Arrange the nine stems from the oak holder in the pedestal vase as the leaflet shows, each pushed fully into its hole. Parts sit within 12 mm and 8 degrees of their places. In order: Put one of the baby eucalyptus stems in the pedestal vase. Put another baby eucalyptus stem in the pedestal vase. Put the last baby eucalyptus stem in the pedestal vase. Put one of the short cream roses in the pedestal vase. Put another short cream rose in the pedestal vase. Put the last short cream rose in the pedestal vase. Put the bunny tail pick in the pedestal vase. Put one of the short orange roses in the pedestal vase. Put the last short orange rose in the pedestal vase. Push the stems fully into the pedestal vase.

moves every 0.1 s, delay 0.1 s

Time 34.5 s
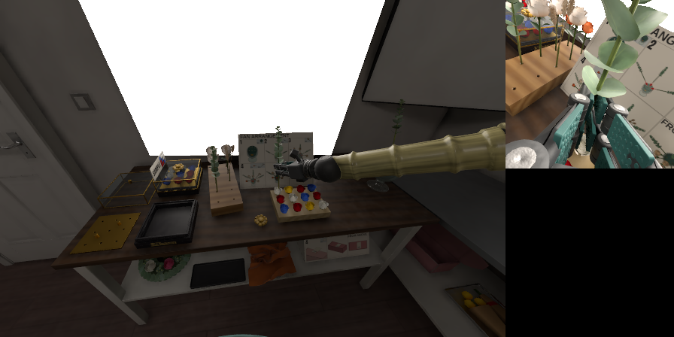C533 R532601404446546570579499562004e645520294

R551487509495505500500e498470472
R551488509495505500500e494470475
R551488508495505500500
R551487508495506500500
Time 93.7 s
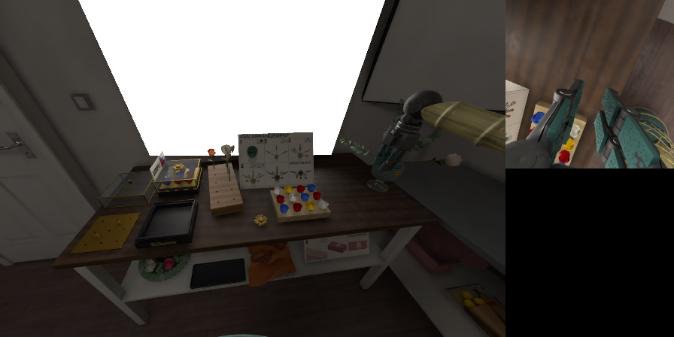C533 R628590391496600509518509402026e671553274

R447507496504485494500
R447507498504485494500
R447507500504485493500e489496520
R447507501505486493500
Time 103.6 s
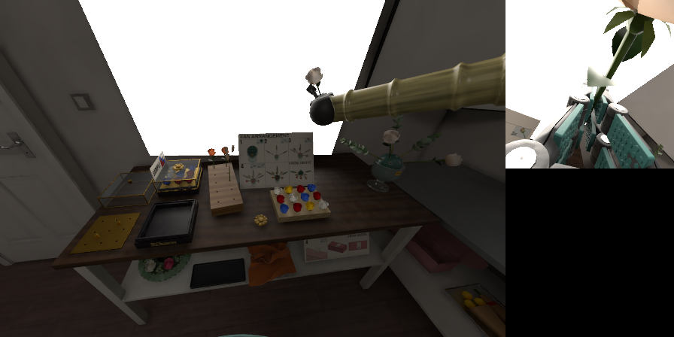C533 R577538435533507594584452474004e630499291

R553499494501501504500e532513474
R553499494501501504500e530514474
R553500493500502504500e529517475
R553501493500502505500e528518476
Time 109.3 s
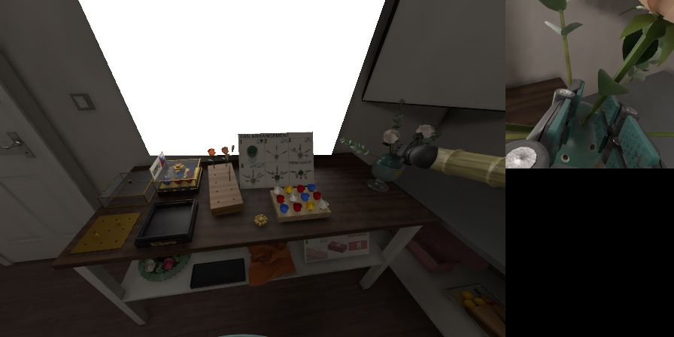C533 R679595428542534584585518450026e672545264

R490492482e508506482
R488490476e509506478
R487494474500501500500
R481500472498503499500
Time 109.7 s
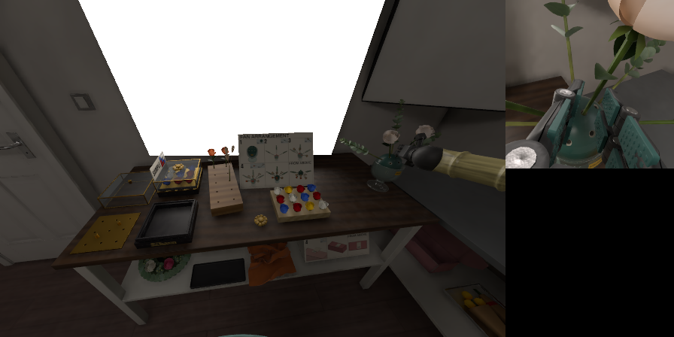C533 R676593421542534584585518450026e675547258

R474508469495506497500
R467513469493507496500
R460516472493506496500
R455517477492505496500e493490515
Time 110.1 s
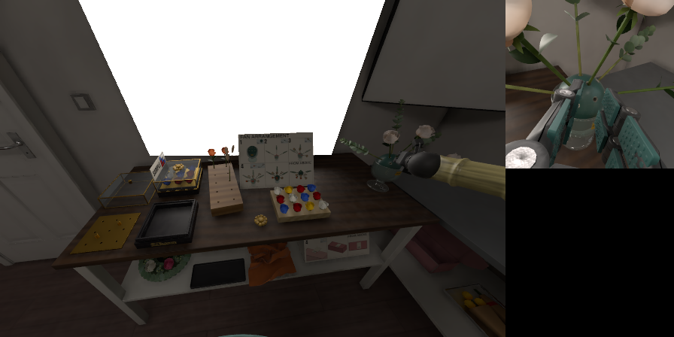C533 R665595408549537579582512443026e676546252

R451517482492503495500e489487523
R448515489492501496500e486483528
R446513494493499497500e484482531
R445510499494496497500e482483533
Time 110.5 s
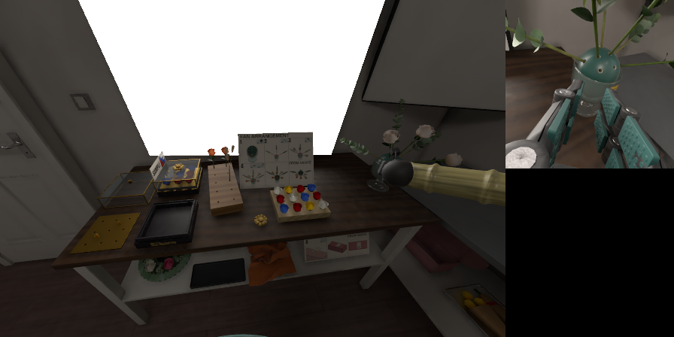C533 R645602400555542572580500439026e672541260

R445510503494494497500e481484533
R445508505495493498500e480487533
R445507507496491499500
R445506508496490500500
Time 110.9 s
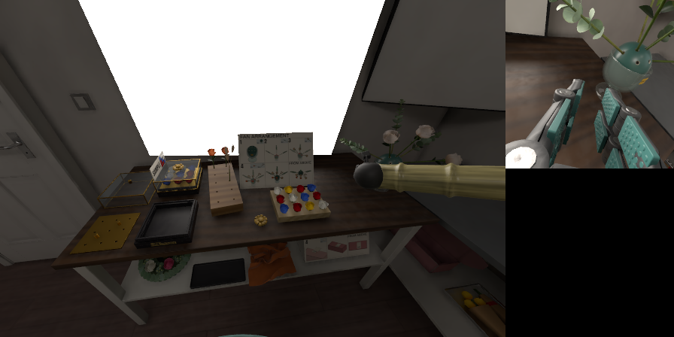C533 R621606401551546573584492446026e664534275

R445506509497489500500e480490527
R445505510497488500500e482494525
R446504510497487501500e482493523
R446504510498486501500e482495523
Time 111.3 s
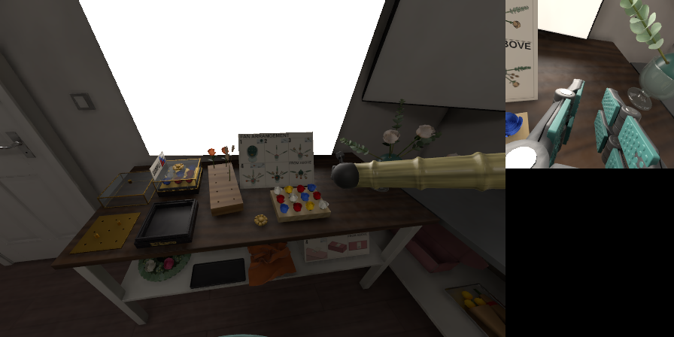C533 R597609405539550578591489461026e655529288

R446504511499486501500e483497522
R446504511499486502500e483498521
R446504510499485502500e483499520
R446504509499485502500e483501520
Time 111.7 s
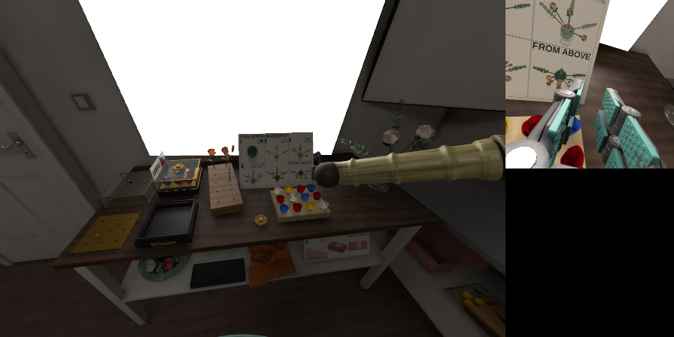C533 R573611410522552583598490480026e647527298

R445504509499484502500e483502520
R445505509499484502500e483503520
R446505509499484503500e482504520
R446505508500484503500e484506519
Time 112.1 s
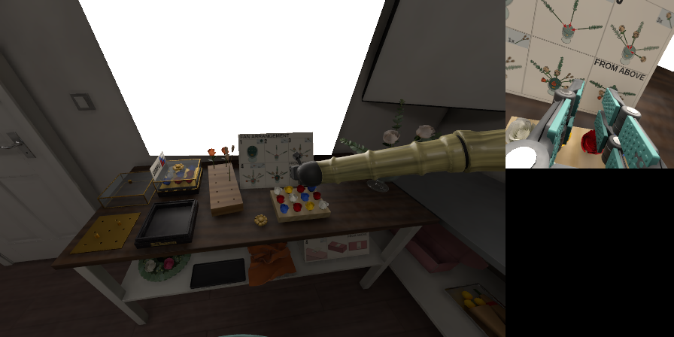C533 R549614415501554584600493503026e638528308

R446505506500484503500e482508520
R446505506500484503500e481508520
R445506506500484503500e479509521
R445506505500485503500e479511521
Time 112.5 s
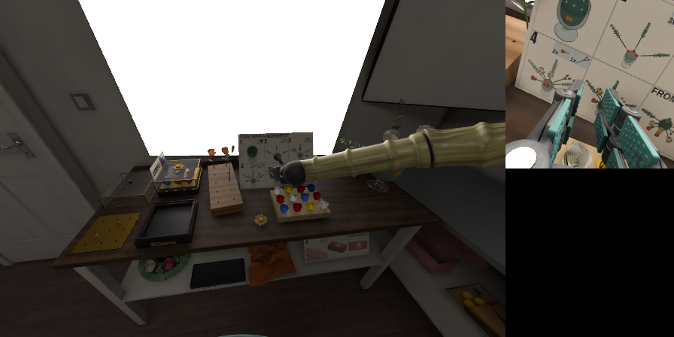C533 R525616418480554581596497526026e629530318

R446507504500485503500e478512521
R447507505500486503500e477513521
R447507505500487504500
R450507504500488503500
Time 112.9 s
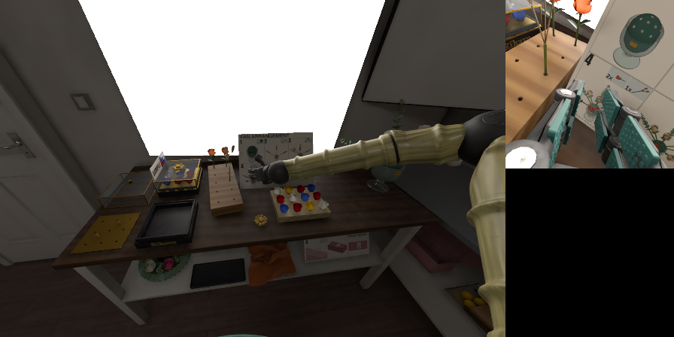C533 R501619421461554575589501546026e619535327

R457507504500491502500
R467504505501494502500e481512514
R477503505e487511510
R489502503e494506505
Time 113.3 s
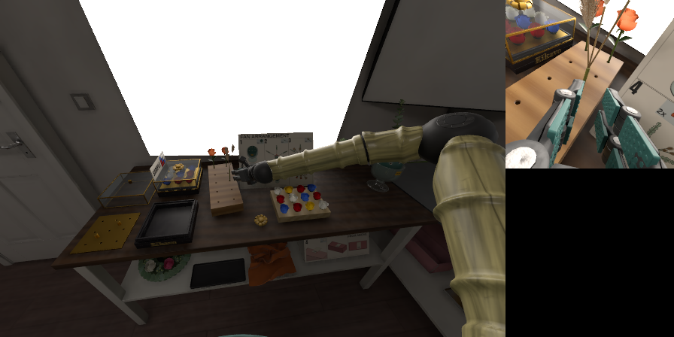C533 R482622423449552569581503558026e608539335

Re500502501
hold
hold
hold
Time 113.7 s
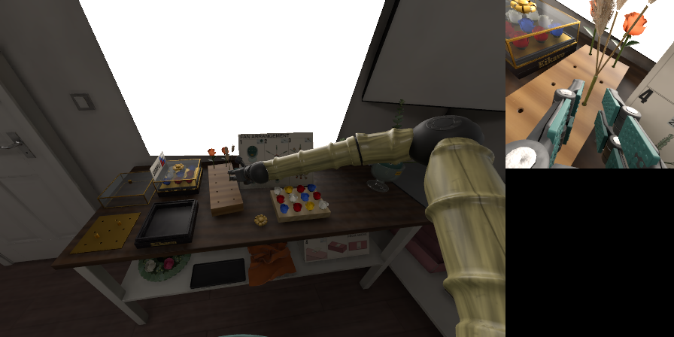C533 R479623423448552568581504558026e605540337

hold
hold
R500500501
hold
R500500500
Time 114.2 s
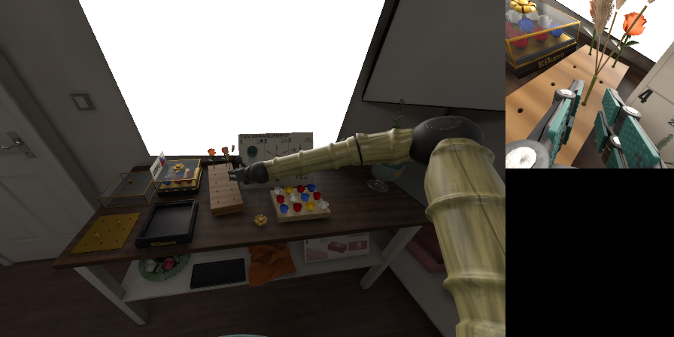C533 R479623424448551568581504558026e606540337

hold
hold
R493507506500499499500
R487513512501499498500
R483517518e482517513
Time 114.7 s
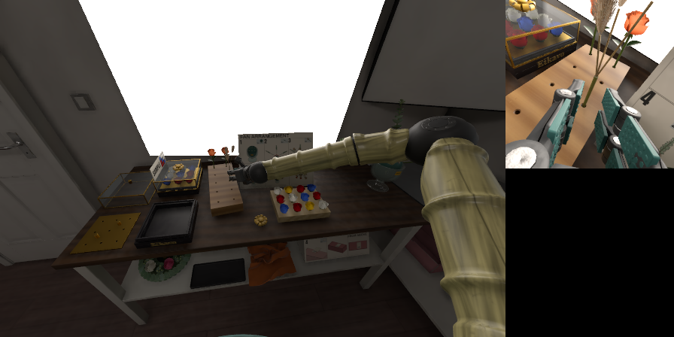C533 R477625426448552568581503559026e604540338

R484516520e482519513
R488512516e486514509
R491508510e489509506
R496503505e494504503
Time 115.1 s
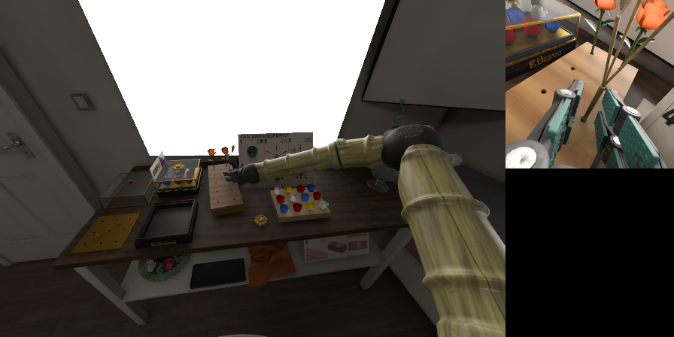C533 R471631433449552568581502559026e596547343

R499501501e499502501
Re501501500
R500500500500501500474
hold
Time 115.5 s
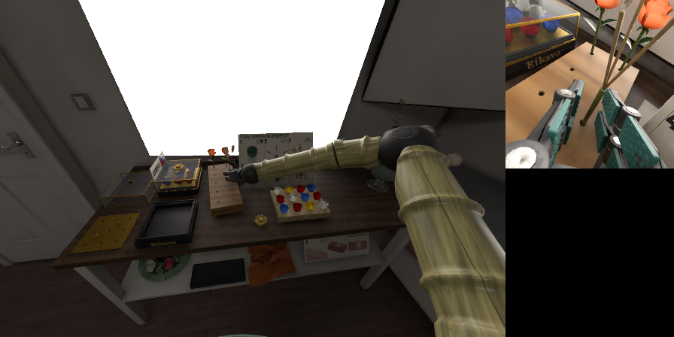C533 R470632434449552568581502559026e595548343

hold
hold
R500498500
R500490500
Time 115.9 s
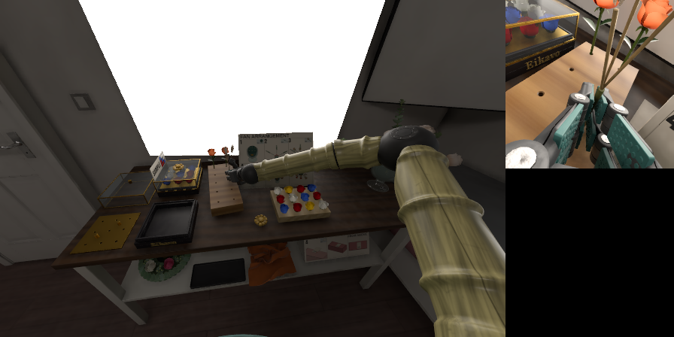C533 R470632434449552569581502558004e594548344

R500480499
R500471499
R500469499
R500479499
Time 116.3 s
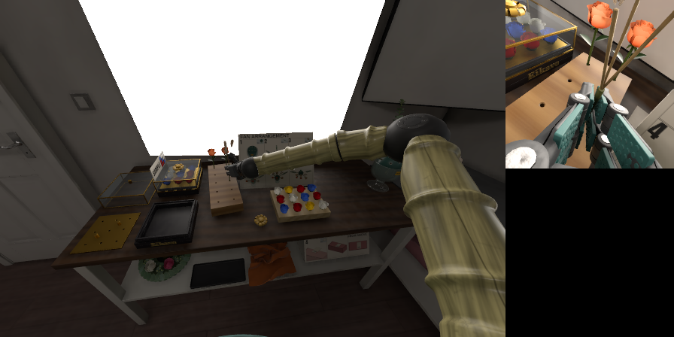C533 R470622434449552569581502558004e594540342

hold
hold
hold
R504490500e506495496
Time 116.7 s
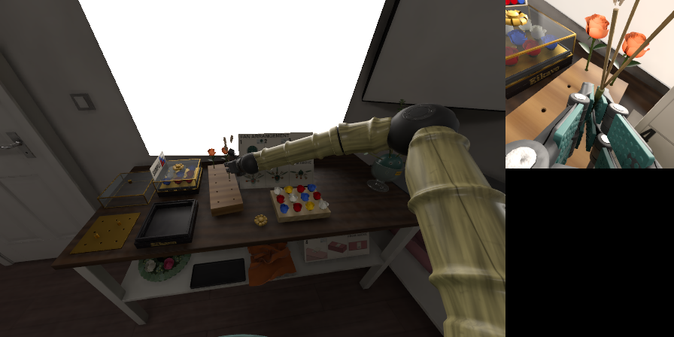C534 R470619434449552569581502558004e592534340

R509479500500500501500e507486492
R519472501499502501500e510475486
R528469501498503501500e514470481
R537468502498503502500e519468476
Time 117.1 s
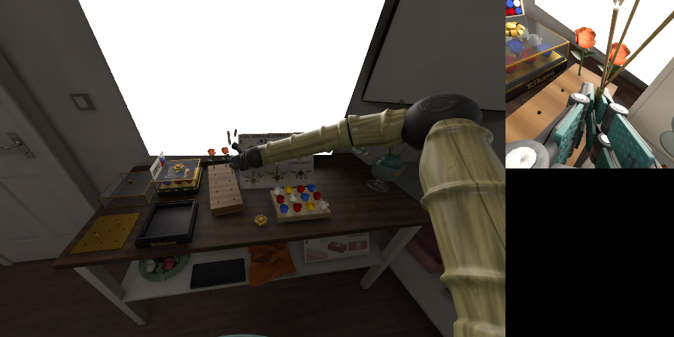C533 R477610434450552569582503557004e596529336

R543469502498503503500e521468474
R545471502498504502500e521469472
R546472502497504502500e518469471
R547474501497504502500
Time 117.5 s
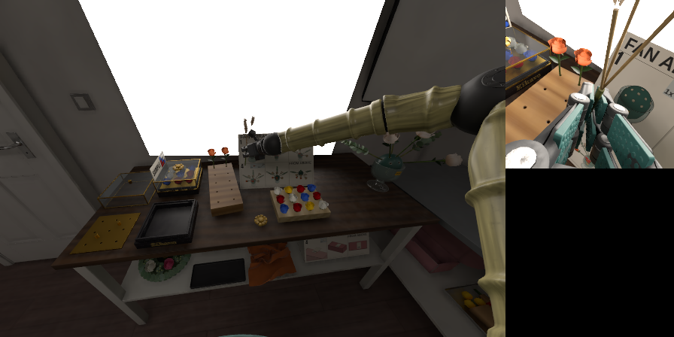C533 R496596434452552571585508552004e605516325

R548474502498503502500
R548476502498503502500
R548477502498504501500
R548477502498504501500
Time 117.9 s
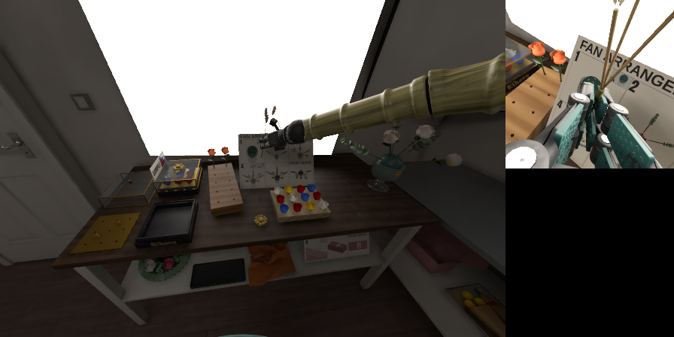C533 R517585435453552571587513548004e611503311

R549477501498503502500
R550478502499503502500
R550479502499504501500
R549480502498504501500e480471477
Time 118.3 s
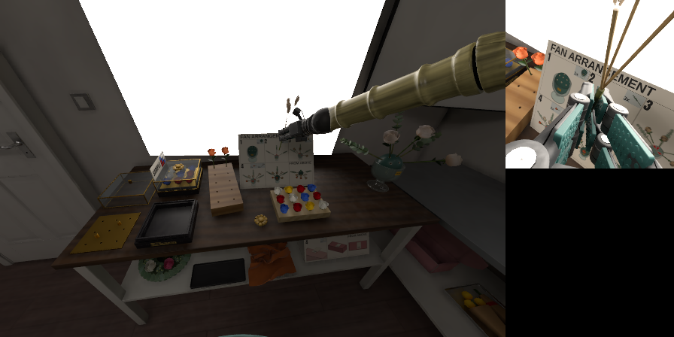C533 R539575435455552573589517543004e610489298

R549480501498503501500e480475480
R549480501499503501500e486481483
R551482502499504502500e492487485
R551483502499504502500
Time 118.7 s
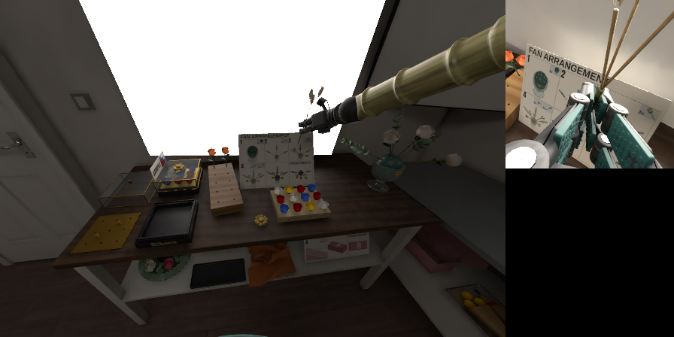C533 R562567435457552574590520538004e604479289

R551482502499503501500
R551483501499503502500
R551483501499504502500e502496493
R552485501499504502500e502497495
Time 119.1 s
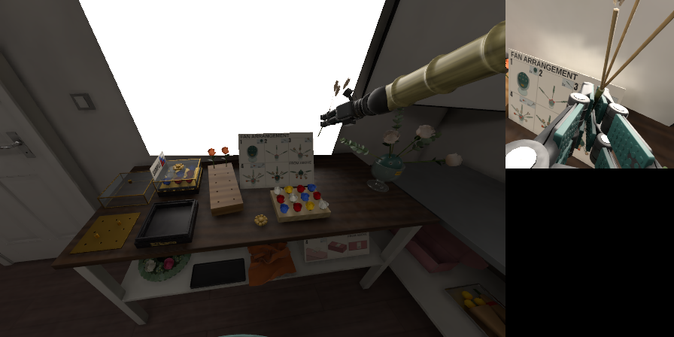C533 R585559436459552575591524533004e604476284

R551485501499504502500e505500497
R551486502500504502500e508503497
R552487502500504502500
R553488501499504502500
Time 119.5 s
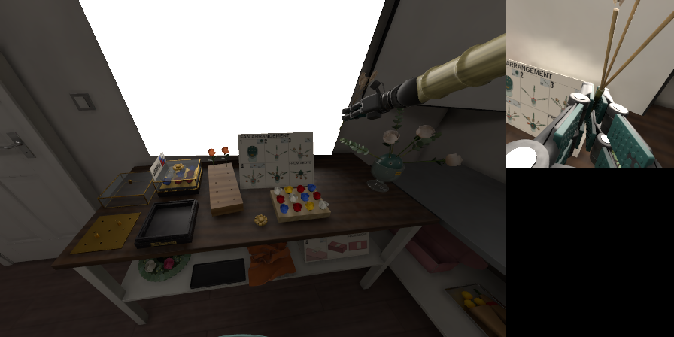C533 R608552436462551577592527528004e606476282

R553488501499504502500
R552489501500505503500e513508502
R553490501500505503500e514509503
R553491501500505503500e516511504
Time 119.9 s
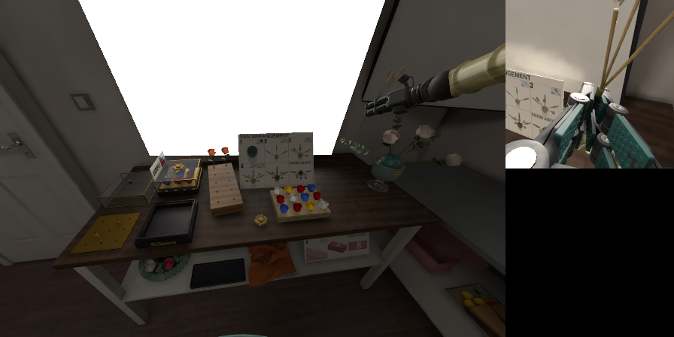C533 R632548436464551578592531522004e611479283

R553493501500505503500e516513505
R554496500500505503500e517515505
R554497500500506503500e518517506
R553499500501506503500e519519507
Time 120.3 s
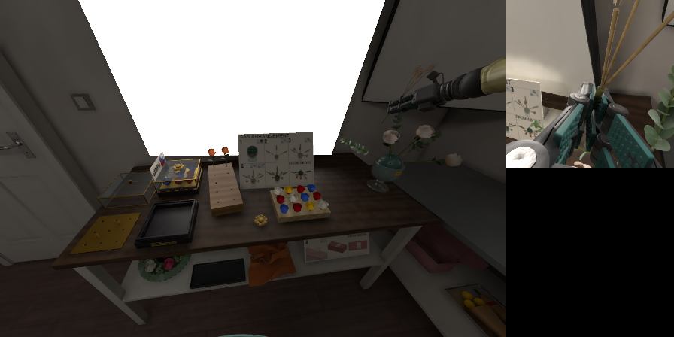C533 R656545435468550580592536515004e619485285

R554502500501507503500e519520507
R553506501501507504500e520522508
R553509500500508505500
R551515499500508505500
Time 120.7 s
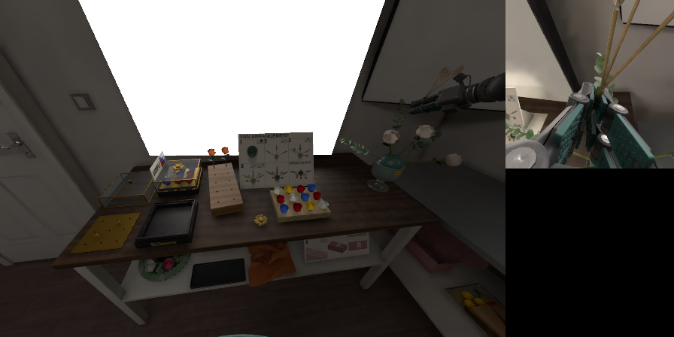C533 R680547435473548584591541506004e627494289

R548521498501509505500
R541528498501510505500
R533535498501509505500
R521540497501508505500e514516499
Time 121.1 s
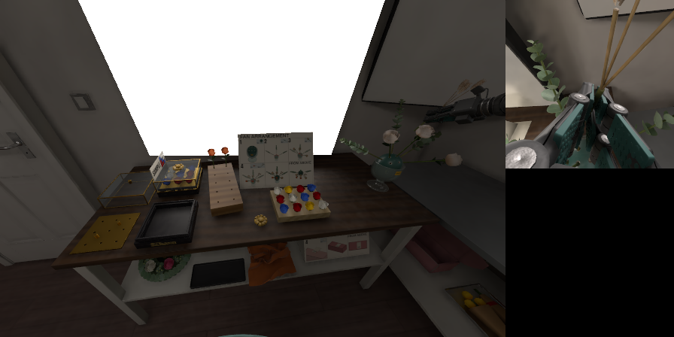C533 R700558434480546587587549494004e636506291

R511544495501508504500e511510496
R499543494500506503500
R490539494500504502500
R487530495
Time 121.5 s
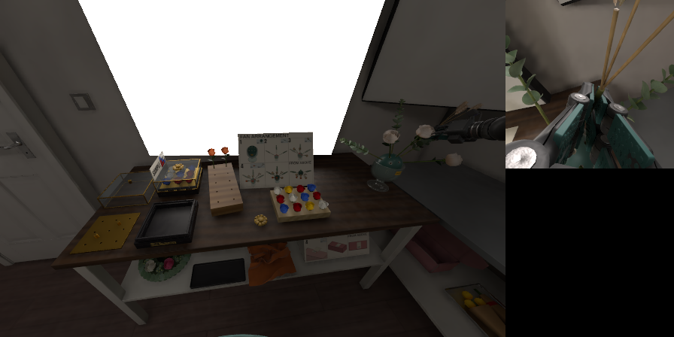C533 R703577432486544589583554487004e642512290

R488521495499501501500
R492510497
hold
hold
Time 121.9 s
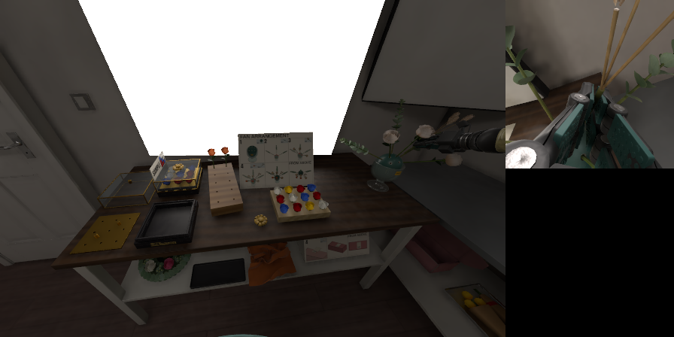C533 R700585431487544589582555485004e645512287

hold
R497502499500499500500
R495505499499499500500
R494506499
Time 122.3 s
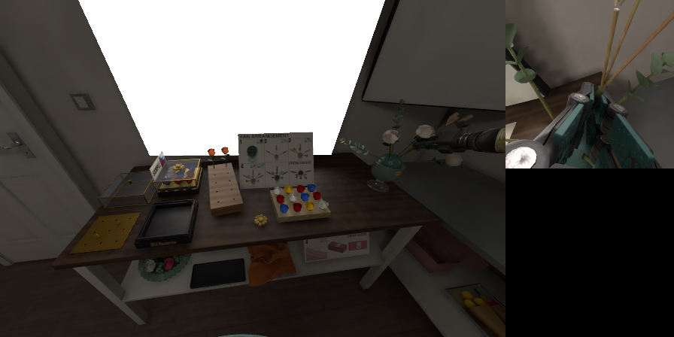C533 R699586430487544589582555485004e645512287

R494506500
R495505500
R495506501
R493508501
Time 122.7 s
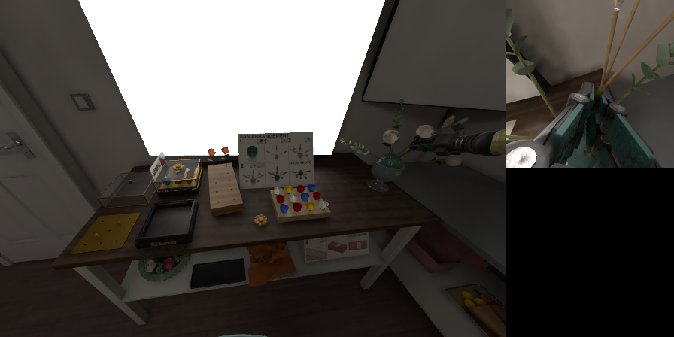C533 R697589431486545588582555485004e645513287

R492510501
R492511501
R492511501e500502503
R492510501e500502503
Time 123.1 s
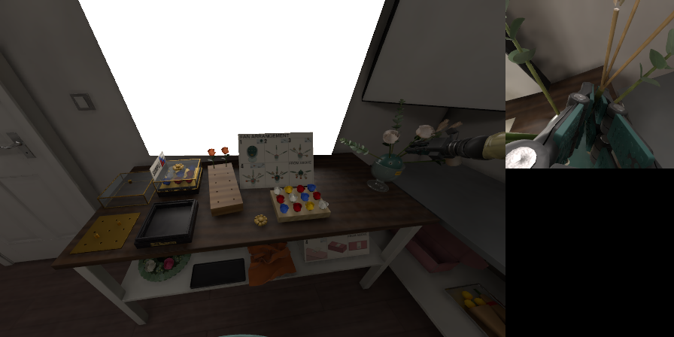C533 R694593431486545588582555485004e647514287

R493508501
R495506500
R497504500
hold
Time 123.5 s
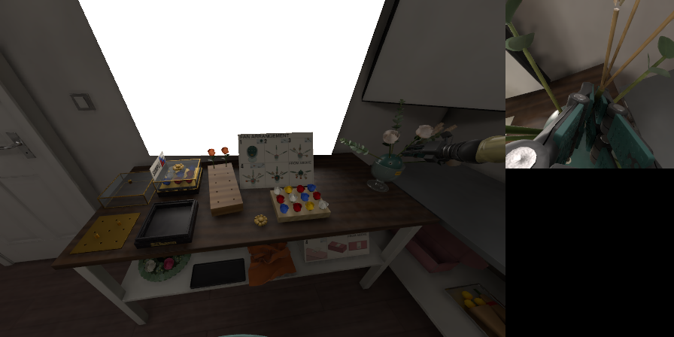C533 R692597432487545589582555485004e647515287

hold
R498502500499499500520
hold
hold
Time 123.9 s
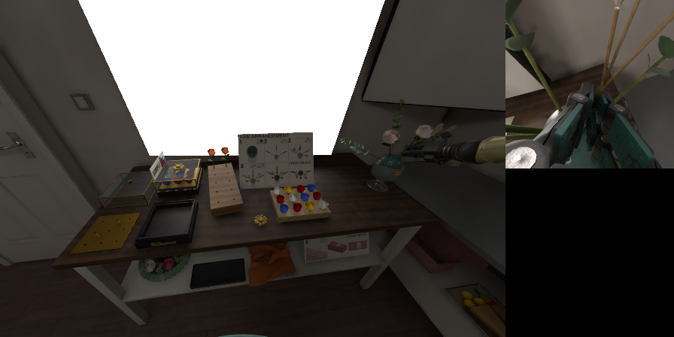C533 R691597432486545588582555485011e647515287

hold
hold
hold
hold
R501494491
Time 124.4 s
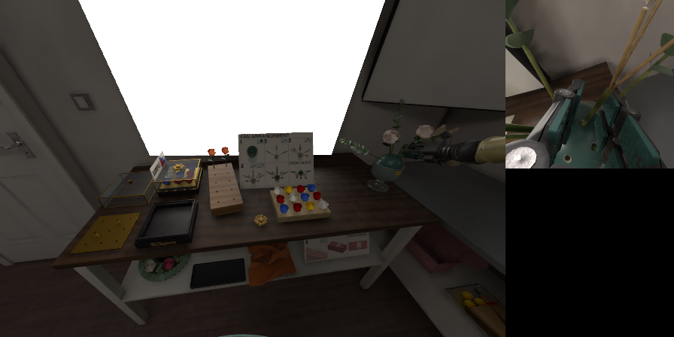C533 R691597432486545588582555485026e647515288

R502490482
R503487474500500499500
R501488471500499498500
R495495470500495497500
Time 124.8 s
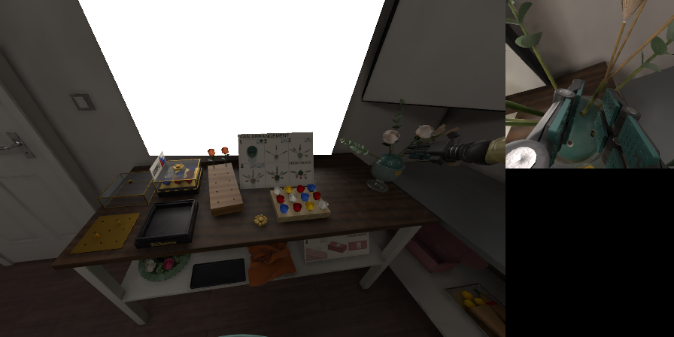C533 R692594425486545588583554485026e649511281

R488504469499492495500e505490476
R478511470499489492500e504490478
R468515471499487490500e504492479
R459517476499486489500e503494483
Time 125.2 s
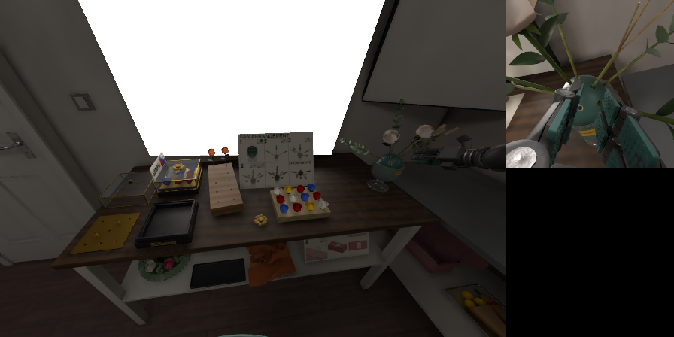C533 R687595411481547586588547494026e651507269

R453518482499486489500e500494489
R449517488499487490500
R447515492499488491500
R447513494499489493500
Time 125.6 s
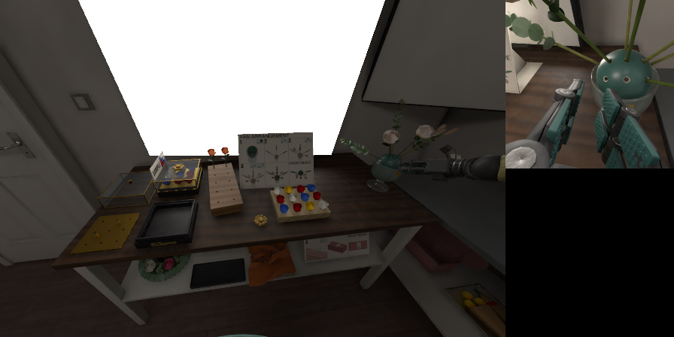C533 R668603403472551581594532511026e653505262

R447511497499491493500e494495504
R447510499499492493500e493495507
R446508501499492494500e494497508
R447507502500493495500e495499509
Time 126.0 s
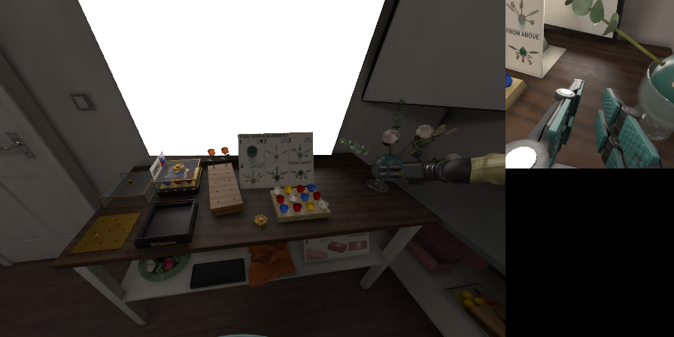C533 R645608402467556576594522524026e651503263

R448507503500495496500
R447507504500495496500
R447505505500495496500
R447504505500496496500
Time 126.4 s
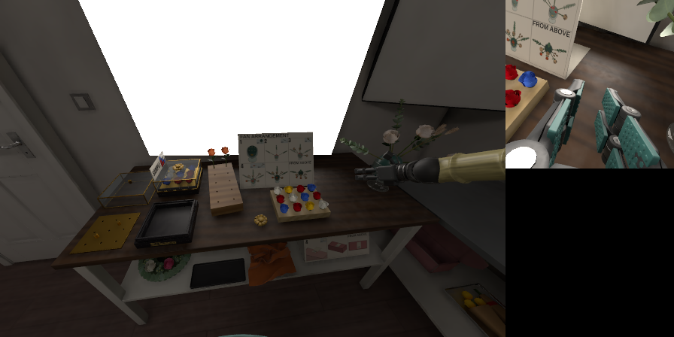C533 R621611404465558573593515533026e650504266

R447504506500497496500
R447503506500497497500
R447503507500497498500
R447502507500498498500
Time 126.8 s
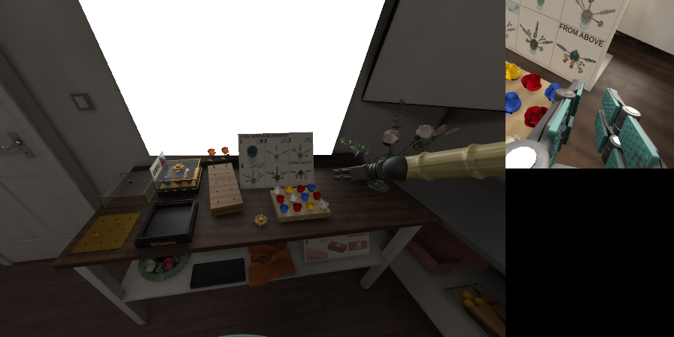C533 R598613407465561571592510537026e650507274

R447502507501498498500e502520522
R448502507501498498500e503523523
R449502507e498521526
R448501508501500499500
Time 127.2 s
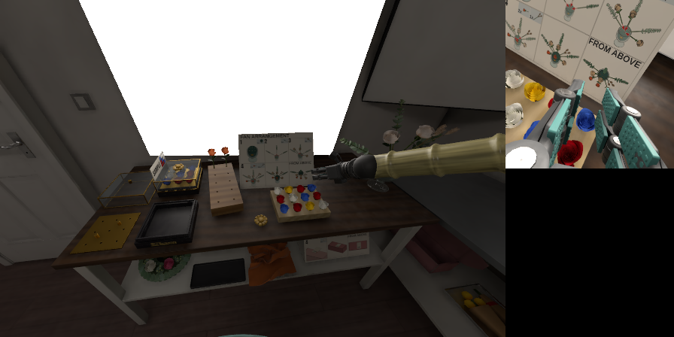C533 R575615411465562571591506540026e649514284

R446501508
R447501508501500499500
R448500508501500499500e480511532
R448500508502501499500
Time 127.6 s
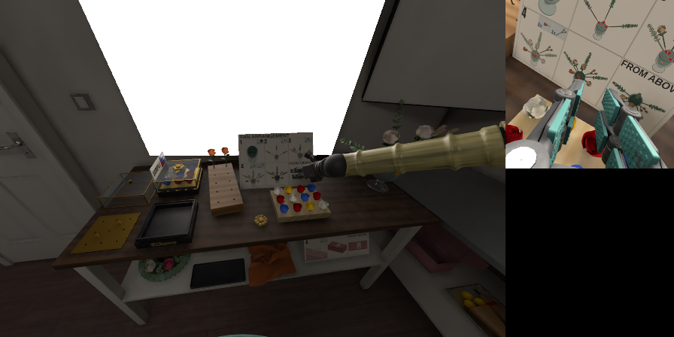C533 R552615415466562571592504540026e642520298

R448501508
R447501509501501500500e470507532
R447501508501502500500e467508532
R448501508502503500500e465507531
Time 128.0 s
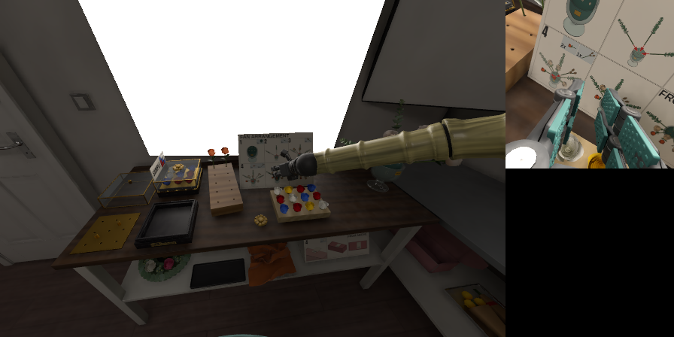C533 R529616419468561572592503538026e631523312

R448501509502503500500e462508531
R447502509501503500500e459508530
R448502510502503500500e458508528
R448503511502503501500e456508526
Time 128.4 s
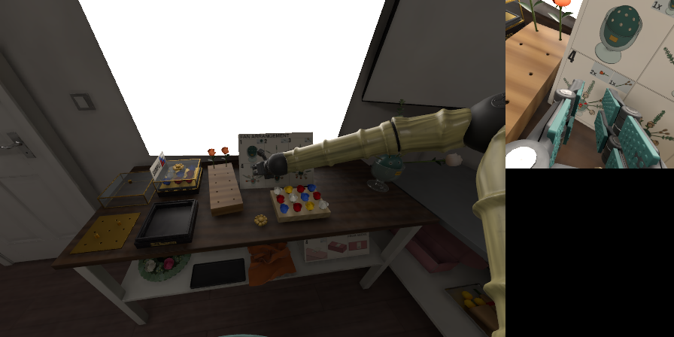C533 R506616424472560575594502534026e614526326

R449504513502504501500e454510525
R450506516502505501500e453513524
R453507519502505501500e452515522
R458509525502505501500e454518520
